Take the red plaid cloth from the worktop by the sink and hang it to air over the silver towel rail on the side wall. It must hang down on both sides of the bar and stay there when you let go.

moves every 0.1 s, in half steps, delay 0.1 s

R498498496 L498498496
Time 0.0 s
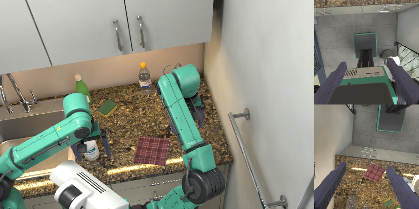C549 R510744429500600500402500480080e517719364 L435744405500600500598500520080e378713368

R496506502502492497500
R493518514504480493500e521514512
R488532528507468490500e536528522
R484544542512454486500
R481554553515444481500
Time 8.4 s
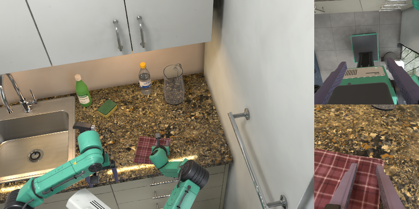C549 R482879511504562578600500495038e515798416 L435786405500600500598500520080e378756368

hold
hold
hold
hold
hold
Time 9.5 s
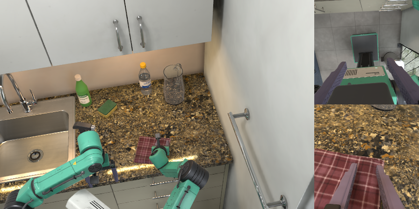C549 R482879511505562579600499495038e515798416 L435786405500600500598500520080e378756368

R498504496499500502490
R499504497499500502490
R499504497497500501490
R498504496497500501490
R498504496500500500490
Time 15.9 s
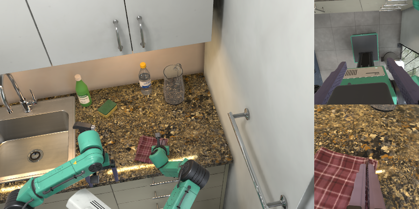C549 R482877510505562578600499495003e515796415 L435786405500600500598500520080e378756368

R500420486503500499500
R500414486
R501412488503502499500e512462467
R501412488e514472469
R501414488e508468467
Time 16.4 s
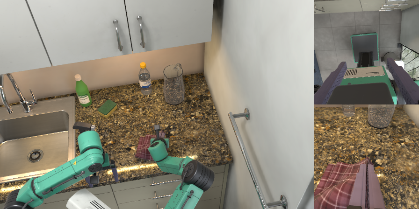C549 R483856507504560580600500495003e519784406 L435786405500600500598500520080e378756368

R501412488503500499500e508472467
R502412487e512478467
R502412482503502499500e508476467
R505414482503502499500
R508414481503502499500
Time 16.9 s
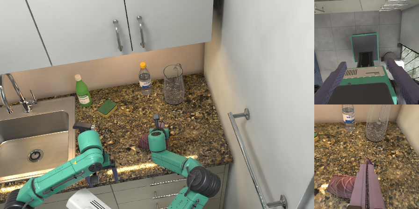C549 R483832504504559581600501494003e522777396 L435786405500600500598500520080e378756368

R510412478504504498500
R514410473507508497500e507486468
R519406469509516497500e510494475
R525402466511524495500e500488476
R530402463512528496500e498490482
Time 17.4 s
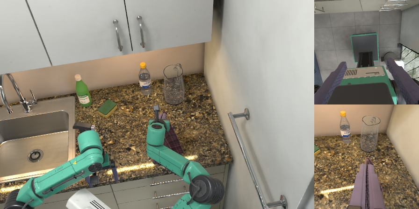C549 R487810499509555583599500490003e524772386 L435786405500600500598500520080e378756368

R531402458513528495500e496488481
R535404456513528495500e490482479
R536406454513530495500e493488486
R537404453513530495500e492488490
R537408453513528495500e493490496
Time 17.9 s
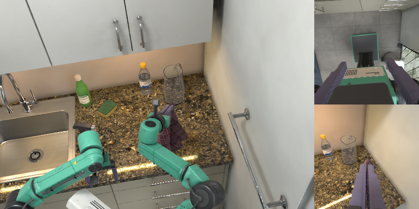C549 R497781487534543584593498463003e523769380 L435786405500600500598500520080e378756368

R535414456513526495500e489490495
R531424461512524496500e487490498
R522438467509520497500e491494506
R516456477507514497500
R508478488504508498500
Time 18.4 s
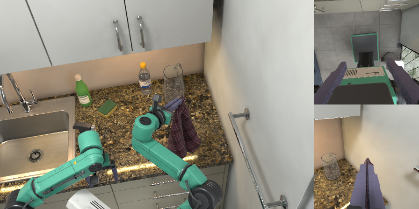C549 R506760476553533578582500443003e522767379 L435786405500600500598500520080e378756368

hold
hold
hold
hold
hold
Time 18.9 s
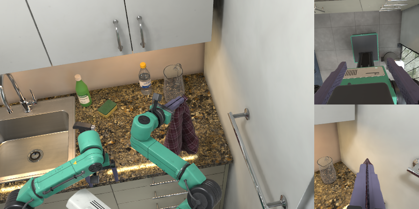C549 R507757475556532576580500440003e521766379 L435786405500600500598500520080e378756368

hold
hold
hold
hold
hold
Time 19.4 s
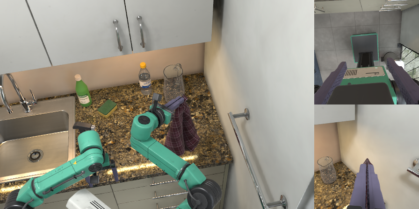C549 R507757475556532576580500441003e521766379 L435786405500600500598500520080e378756368

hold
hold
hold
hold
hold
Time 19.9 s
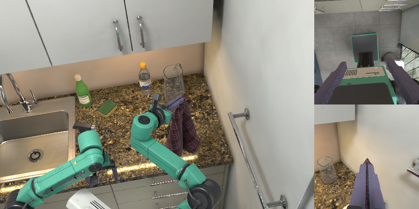C549 R507757475556532576580500441003e521766379 L435786405500600500598500520080e378756368

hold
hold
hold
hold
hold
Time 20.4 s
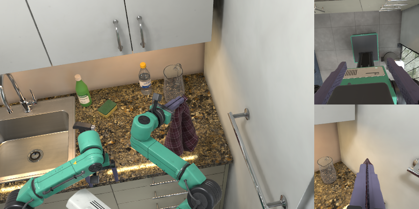C549 R507757475556532576580500441003e521766379 L435786405500600500598500520080e378756368

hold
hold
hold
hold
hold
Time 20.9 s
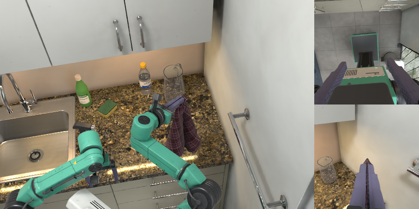C549 R507757475556532576580500441003e521766379 L435786405500600500598500520080e378756368

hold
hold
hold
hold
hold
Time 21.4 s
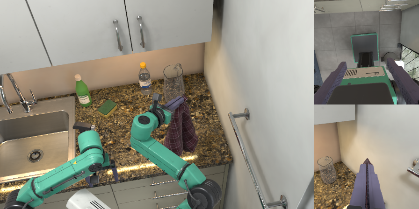C549 R507757475556532576580500441003e521766379 L435786405500600500598500520080e378756368

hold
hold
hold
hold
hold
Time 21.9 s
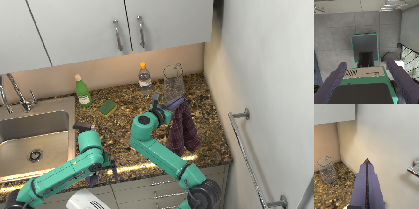C549 R507757475556532576580500441003e521766379 L435786405500600500598500520080e378756368

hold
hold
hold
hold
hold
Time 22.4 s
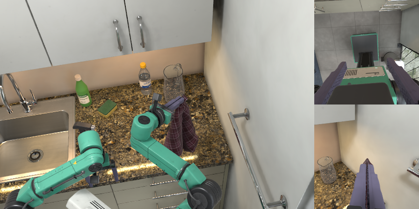C549 R507757475556532576580500441003e521766379 L435786405500600500598500520080e378756368

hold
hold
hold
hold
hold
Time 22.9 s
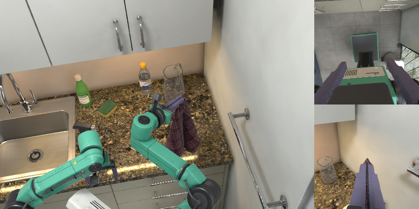C549 R507757475556532576580500441003e521766379 L435786405500600500598500520080e378756368

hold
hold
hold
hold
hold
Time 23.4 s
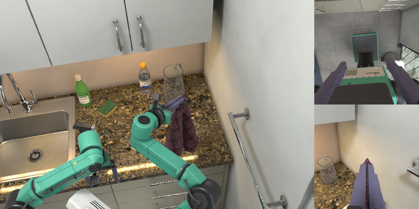C549 R507757475556532576580500441003e521766379 L435786405500600500598500520080e378756368

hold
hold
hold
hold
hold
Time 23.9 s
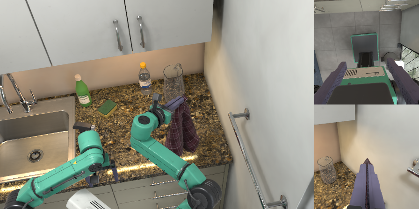C549 R507757475556532576580500441003e521766379 L435786405500600500598500520080e378756368

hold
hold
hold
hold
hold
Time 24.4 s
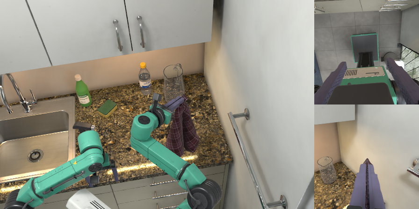C549 R507757475556532576580500441003e521766379 L435786405500600500598500520080e378756368

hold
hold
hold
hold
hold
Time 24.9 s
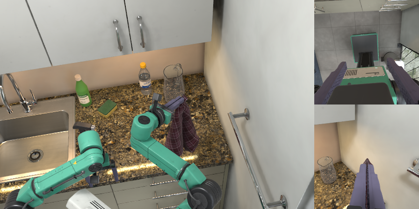C549 R507757475556532576580500441003e521766379 L435786405500600500598500520080e378756368

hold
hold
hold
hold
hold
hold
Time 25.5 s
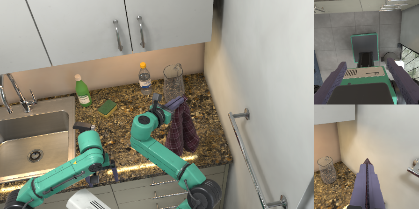C549 R507757475556532576580500441003e521766379 L435786405500600500598500520080e378756368

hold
R503480488504500498500
R509460480506502495500
R515442471510502492500
R518426464514502490500
R522412457516504487500
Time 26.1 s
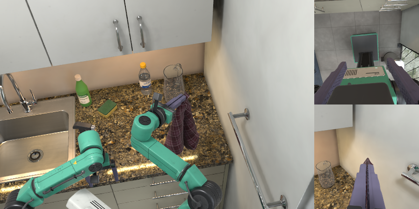C549 R509750472558526577580500440003e521766377 L435786405500600500598500520080e378756368

R527404453517504485500
R527400453517504485500
R524400454517504485500e499496487
R524402454519504486500e503502499
R525402452519504486500e501502498
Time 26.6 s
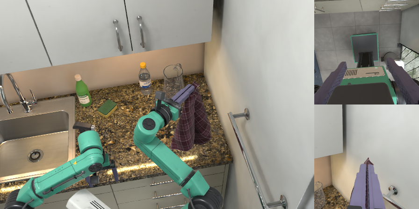C549 R516724460562507578578500438003e521765371 L435786405500600500598500520080e378756368

R527402453519504486500
R525400452517504485500
R525400449520504485500e494496501
R525400449522504481500e500500507
R534404453523504480500
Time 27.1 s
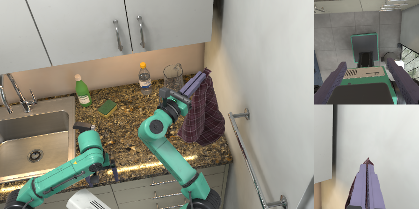C549 R524697447564486575576500435003e519763370 L435786405500600500598500520080e378756368

R542408456526504479500
R555418458520504485500
R570430461510504492500
R582446469506504495500
R589460476506504495500
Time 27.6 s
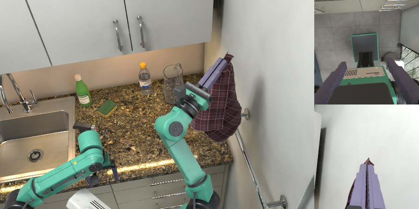C549 R539674436563465569574501433003e518762369 L435786405500600500598500520080e378756368

R598474484506504495500
R600488488505504496500
R592508490505504496500
R574530490504506498500
R542556492
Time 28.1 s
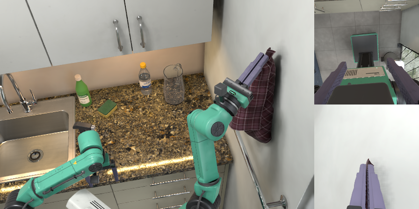C549 R565669432564459565571501430003e520764370 L435786405500600500598500520080e378756368

R511576495499504502500
R497586498498506503500
R494586498498506503500
R496586499498506503500
R497586501497506505500
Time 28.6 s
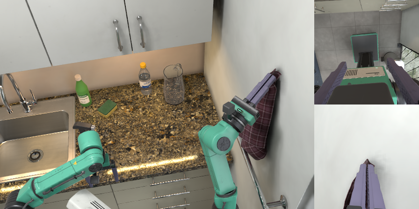C549 R571687431567459562568501427003e537783369 L435786405500600500598500520080e378756368

R498586499496506507500
R499586497493508510500
R499584497489514517500
R498584499485518526500
R497586498483520529500
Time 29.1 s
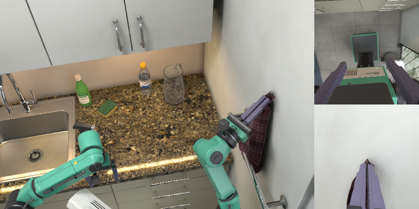C549 R571714431575468558562502421003e543801376 L435786405500600500598500520080e378756368

R496588495483520529500
R498592496483520529500
R499592497485520529500
R499592497485520529500
R495584497484518528500
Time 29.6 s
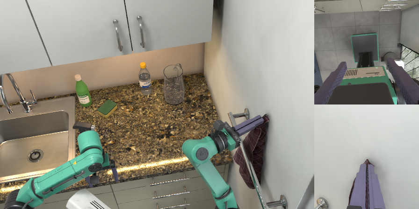C549 R570739431589498545545504411003e543804378 L435786405500600500598500520080e378756368

R491560499487512520500e501492491
R492536497492508512500e503480471
R497526493496508509500e503470453
R500528493495506511500e501470452
R499530494495506511500e498472460
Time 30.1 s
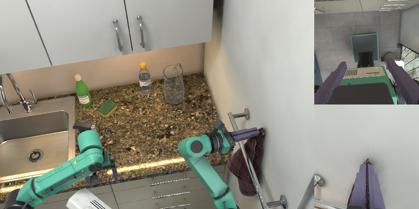C549 R569755431593517533533502406003e543801373 L435786405500600500598500520080e378756368

R498532496495506511500e495474468
R497532498493506510500e495476472
R497520498496504507500e496484485
hold
hold
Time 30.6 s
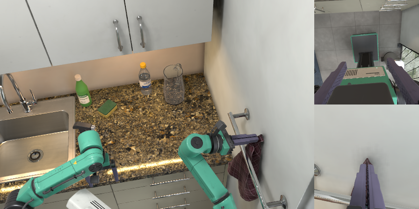C549 R570764431593527527528500404003e542794365 L435786405500600500598500520080e378756368

hold
hold
hold
hold
hold
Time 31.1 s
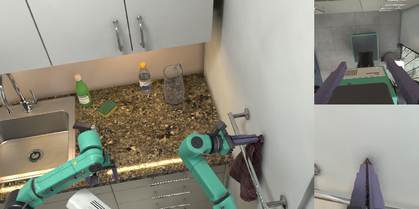C549 R570764431592527527528500404003e542794365 L435786405500600500598500520080e378756368

hold
hold
hold
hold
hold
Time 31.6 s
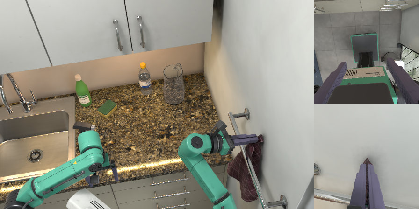C549 R570764431592527527528500404003e542794365 L435786405500600500598500520080e378756368

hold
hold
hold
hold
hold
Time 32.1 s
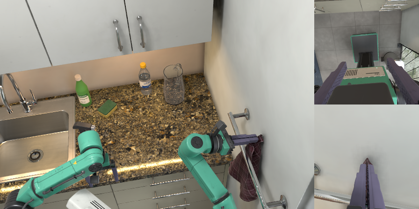C549 R570764431592527527528500404003e542794365 L435786405500600500598500520080e378756368

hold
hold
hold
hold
R482498495499500502500e493482488
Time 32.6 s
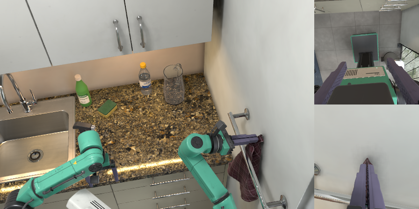C549 R570764431592527527528500404003e542794365 L435786405500600500598500520080e378756368

R467498492499500504500e487464477
R452498489499500504500e478452468
R440500486498500506500e469442467
R430506486498500511500e464440468
R427516487497500512500e460442473
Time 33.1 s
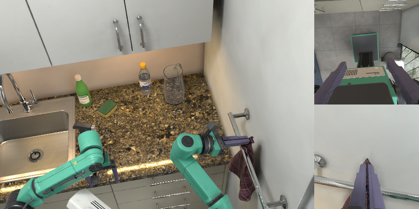C549 R560764429592530526527500404003e537784359 L435786405500600500598500520080e378756368

R437536489497510515500e457444481
R455554491498520518500e456448494
R476568493498524518500e467462506
R491576496498526518500e480476515
R502574497497522515500e494490520
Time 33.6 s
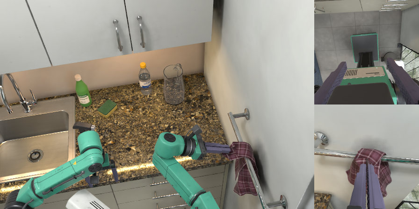C549 R546774427590541516518500402003e526769355 L435786405500600500598500520080e378756368

R507568497499516512500e505504518
R508562498500510510500
R511554498500504507500
R511546498500500507500
R510542500500498507500
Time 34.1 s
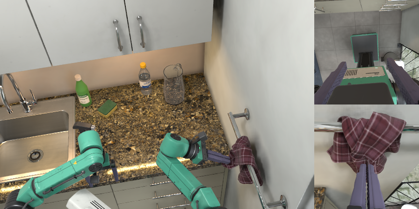C549 R548795428585552501501500400003e527770359 L435786405500600500598500520080e378756368

R507532500
R506522499501500503500
R501510498
hold
hold
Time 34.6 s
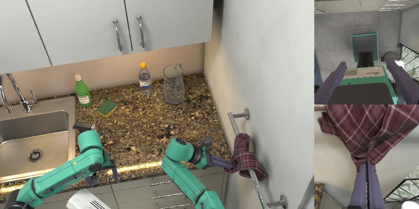C549 R551803428583555502502500400003e530773358 L435786405500600500598500520080e378756368

hold
hold
hold
hold
hold
